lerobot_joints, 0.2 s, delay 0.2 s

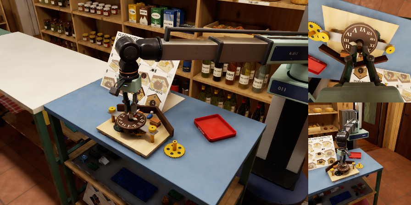R joints 33 97 195 195 0 -97 -48, 758 -460 126, 0 0 -100, 25 -97 0, 14. Torso joints 584. Base. Camera 1303 66 621, -67 -52 -53, -61 79 0
{"j1.pos": 33.0, "j2.pos": 96.7, "j3.pos": 194.5, "j4.pos": 194.5, "j5.pos": -0.1, "j6.pos": -96.5, "j7.pos": -47.6, "grip.pos": 14, "t1.pos": 584.3, "forward.pos": 0.0, "left.pos": 0.0, "turn_left.pos": 0.0}

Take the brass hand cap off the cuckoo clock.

{"j1.pos": 33.0, "j2.pos": 97.4, "j3.pos": 194.9, "j4.pos": 194.9, "j5.pos": -0.1, "j6.pos": -97.1, "j7.pos": -47.6, "grip.pos": 0, "t1.pos": 584.5, "forward.pos": 0.0, "left.pos": -0.1, "turn_left.pos": 0.0}
